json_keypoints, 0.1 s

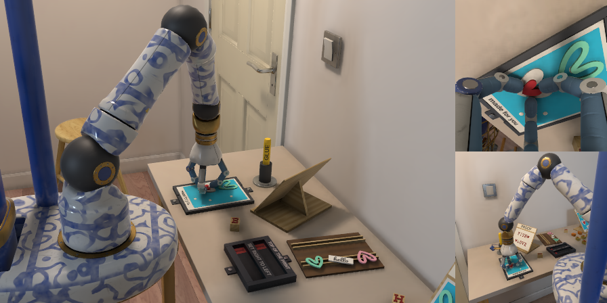R 334 344 14, 0 0 -100, 65 -76 0, 24, tips 0 -20 132, 17 10 132, -17 10 132. Camera 160 -940 770, 16 88 -44, 99 -17 3
{"arm": {"points": [334.8, 344.2, 133.9, 319.8, 360.6, 13.9, 348.7, 327.2, 13.9], "thumb": [0.0, -20.3, 132.2], "index": [17.4, 10.2, 132.3], "middle": [-17.3, 9.7, 132.1]}}

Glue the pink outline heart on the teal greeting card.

{"arm": {"points": [334.9, 344.4, 140.6, 319.7, 360.9, 20.6, 348.9, 327.2, 20.6], "thumb": [0.0, -19.6, 132.2], "index": [17.3, 10.2, 132.2], "middle": [-17.6, 9.7, 132.1]}}
